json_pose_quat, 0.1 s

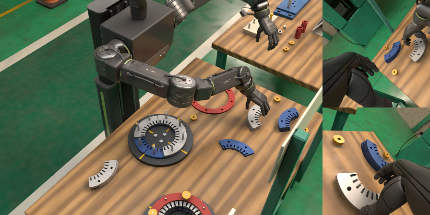R 554 158 61, 0 0 -100, 94 34 -1, 57, tips 13 4 105, 18 74 106, 3 74 106, -11 75 102, -23 75 92. L 454 359 236, 1 -1 -100, -96 29 -1, 58, tips 12 -4 105, 18 -74 106, 3 -75 106, -10 -76 102, -23 -76 91. Base. Camera 882 -913 1172, -43 54 -72, 79 61 -1
{"right": {"position": [0.554, 0.158, 0.061], "rotation": [0.001, -0.573, -0.820, 0.003], "gripper": 0.057, "thumb": [0.013, 0.004, 0.105], "index": [0.018, 0.074, 0.106], "middle": [0.003, 0.074, 0.106], "ring": [-0.011, 0.075, 0.102], "little": [-0.023, 0.075, 0.092]}, "left": {"position": [0.454, 0.359, 0.236], "rotation": [0.000, -0.594, 0.804, -0.004], "gripper": 0.058, "thumb": [0.012, -0.004, 0.105], "index": [0.018, -0.074, 0.106], "middle": [0.003, -0.075, 0.106], "ring": [-0.010, -0.076, 0.102], "little": [-0.023, -0.076, 0.091]}, "base": [0.000, 0.000, 0.000]}

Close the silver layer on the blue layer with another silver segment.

{"right": {"position": [0.552, 0.155, 0.063], "rotation": [0.001, -0.573, -0.820, 0.001], "index": [0.018, 0.075, 0.106], "little": [-0.024, 0.077, 0.091]}, "left": {"position": [0.451, 0.356, 0.238], "rotation": [0.003, -0.594, 0.804, -0.003], "index": [0.018, -0.075, 0.106], "middle": [0.004, -0.075, 0.106], "little": [-0.023, -0.077, 0.092]}, "base": [-0.001, -0.001, -0.001]}
